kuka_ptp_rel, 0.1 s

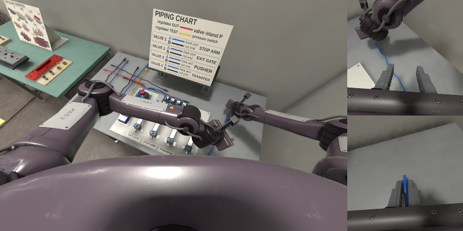R joints 50 55 -96 79 -5 -45 -58, 579 -412 856, 63 -37 -68, -55 -83 -6, 11. L joints 66 5 -100 109 -34 -44 -86, 304 -239 1040, 26 -67 -70, -93 -36 0, 44. Torso joints 872. Base. Head 0 62. Camera 121 -3 1564, 47 0 -88, 0 -100 0

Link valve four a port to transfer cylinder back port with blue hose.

R: PTP_REL {A1 -0.10, A2 2.66, A3 3.60, A4 3.58, A5 -5.55, A6 0.62, A7 4.81}
R: GRIP(0.3)
L: PTP_REL {A1 0.01, A2 0.03, A3 0.01, A4 -0.01, A5 0.01, A6 0.05, A7 -0.02}
